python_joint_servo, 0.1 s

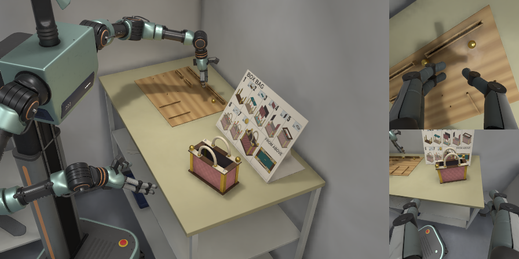R joints -21 46 136 70 -48 60, 411 -151 216, 50 71 -50, 82 -58 0, 126, tips 0 -75 146, 12 74 147, -12 74 147. L joints -5 71 72 72 -73 86, 397 675 96, 9 5 -99, 24 -97 -3, 30, tips 0 24 146, 12 -23 147, -12 -23 146. Torso joints 804. Base. Camera 888 -1099 1251, -23 75 -62, 95 30 1
right.servo_j([-0.366, 0.795, 2.382, 1.217, -0.843, 1.049])
right.gripper.move(0.126)
right.move_thumb(0.000, -0.075, 0.146)
right.move_index(0.012, 0.074, 0.147)
right.move_middle(-0.012, 0.074, 0.147)
left.servo_j([-0.091, 1.241, 1.251, 1.259, -1.283, 1.507])
left.gripper.move(0.030)
left.move_thumb(0.000, 0.024, 0.146)
left.move_index(0.012, -0.023, 0.147)
left.move_middle(-0.012, -0.023, 0.146)
torso.move(0.804)
base.move(0.000, 0.000, 0.000)

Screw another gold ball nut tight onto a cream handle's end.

left.servo_j([-0.037, 1.197, 1.042, 1.282, -1.211, 1.336])
left.move_thumb(0.000, 0.023, 0.146)
left.move_index(0.012, -0.024, 0.147)
